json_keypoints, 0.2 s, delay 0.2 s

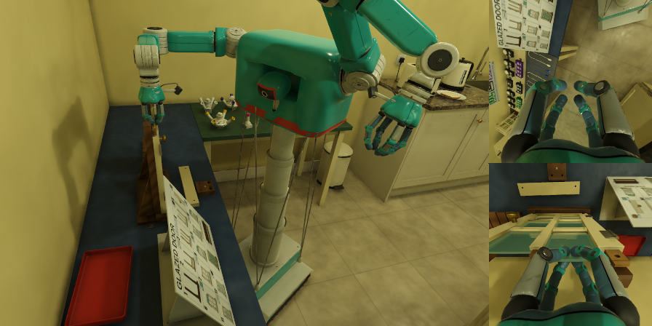R 473 -225 1138, 0 1 -100, 96 26 1, 5, tips 0 -10 123, 9 0 123, 0 9 123, -9 0 123. L 275 442 1261, 29 -15 -94, -81 -56 -16, 19, tips 0 16 123, 17 0 123, 0 -16 123, -17 0 123. Base. Camera 940 606 1585, -63 -55 -55, -69 72 7
{"right": {"points": [472.7, -226.2, 1258.4, 460.9, -228.7, 1138.4, 485.4, -222.0, 1138.5], "thumb": [0.0, -9.8, 123.2], "index": [9.3, 0.0, 122.8], "middle": [0.0, 8.9, 123.3], "ring": [-9.3, 0.0, 122.8]}, "left": {"points": [239.1, 460.5, 1373.8, 258.5, 431.0, 1257.4, 290.6, 452.9, 1263.9], "thumb": [0.0, 16.4, 122.9], "index": [16.8, 0.0, 123.1], "middle": [0.0, -16.4, 122.9], "ring": [-16.8, 0.0, 123.0]}, "base": [0.0, 0.0, 0.000]}

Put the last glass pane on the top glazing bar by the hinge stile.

{"right": {"points": [472.2, -226.1, 1240.2, 463.2, -227.9, 1120.2, 482.5, -222.7, 1120.3], "thumb": [0.0, -4.6, 120.1], "index": [0.6, 0.0, 118.1], "middle": [2.0, 0.0, 118.7], "ring": [-2.3, 0.0, 119.2]}, "left": {"points": [239.2, 460.7, 1373.7, 258.6, 431.3, 1257.3, 290.6, 453.2, 1263.8], "thumb": [0.0, 16.1, 122.8], "index": [17.6, 0.0, 123.1], "middle": [0.0, -17.1, 123.4], "ring": [-17.0, 0.0, 123.0]}}
